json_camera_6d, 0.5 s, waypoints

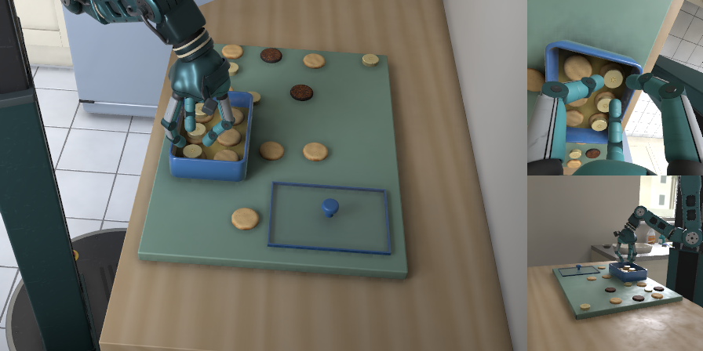R -117 -70 1219, -15 75 64, -95 -30 13, 34, tips 0 -26 152, 22 13 153, -22 13 153. Base. Camera 1829, 4 -70 -72
{"arm": {"position": [-0.117, -0.070, 1.219], "rotation": [-0.286, 0.588, -0.756, -0.946, -0.297, 0.128], "gripper": 0.034, "thumb": [0.000, -0.026, 0.152], "index": [0.022, 0.013, 0.153], "middle": [-0.022, 0.013, 0.153]}, "base": [0.000, 0.000, 0.000]}

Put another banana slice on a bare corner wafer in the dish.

{"arm": {"position": [-0.055, -0.143, 1.187], "rotation": [-0.253, 0.598, -0.761, -0.956, -0.276, 0.101], "gripper": 0.034, "thumb": [0.000, -0.026, 0.152], "index": [0.022, 0.013, 0.153], "middle": [-0.022, 0.013, 0.153]}, "base": [0.000, 0.000, 0.000]}
